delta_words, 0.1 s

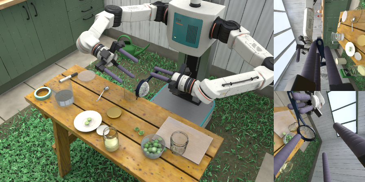R -39 604 773, 77 25 -58, 44 -88 21, 104. L 72 651 828, -84 3 54, 13 98 16, 26. Camera 1725, -1 68 74, 100 1 0

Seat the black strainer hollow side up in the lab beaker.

R right 0 tipaway 0 L right 3 up 25 near 9 tipaway 4 cw 2 tipleft 8 close 26
